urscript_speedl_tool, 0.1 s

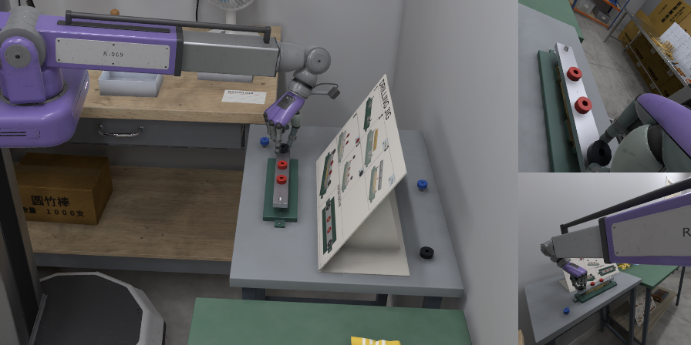R 71 937 1486, 0 100 0, -76 0 -65, 8, tips 14 27 122, 15 68 123, 7 32 70, -8 28 66, -17 31 57. Base. Camera 1844, 1 57 82, 100 -1 0

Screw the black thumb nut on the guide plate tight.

speedl(in_tool([0.002, 0.001, -0.053, 0.00, 0.00, -0.04]), a=5)
rq_move(232)
set_thumb([-0.002, -0.019, 0.002])
set_index([-0.001, 0.023, 0.002])
set_middle([0.000, 0.000, 0.000])
set_ring([0.000, 0.000, 0.000])
set_little([0.000, 0.000, 0.000])
set_base([0.000, 0.000, 0.00])
